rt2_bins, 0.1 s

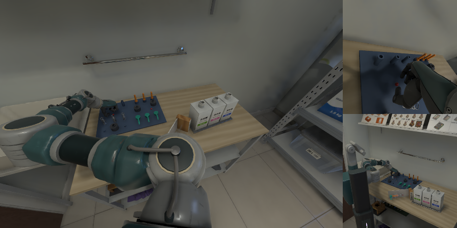R 507 -580 30, -1 1 -100, -32 -95 0, 15, tips 17 26 106, 18 68 108, 6 43 74, -10 40 66, -22 39 60. Base. Head -84 45. Camera 63 -85 566, 7 -70 -71, -99 -10 0

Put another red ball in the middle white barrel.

0 128 128 128 128 128 128 217 128 128 128 128 128 128 128 128 128 128 128 128 128 128 128 128 128 128 128 128
